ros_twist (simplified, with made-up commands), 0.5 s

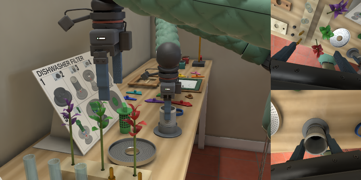R 561 126 74, 0 0 -100, 0 -100 0, 57. L 670 484 280, 0 0 -100, 0 -100 0, 110. Camera 532 1015 440, 15 -94 -30, -99 -15 -2

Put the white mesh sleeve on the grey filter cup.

right_twist: {linear: {x: -0.001, y: 0.001, z: -0.031}, angular: {x: -0.01, y: -0.02, z: 0.00}}
right_gripper: {position: 0.051}
left_twist: {linear: {x: -0.001, y: -0.001, z: 0.001}, angular: {x: 0.00, y: 0.00, z: 0.00}}
left_gripper: {position: 0.110}
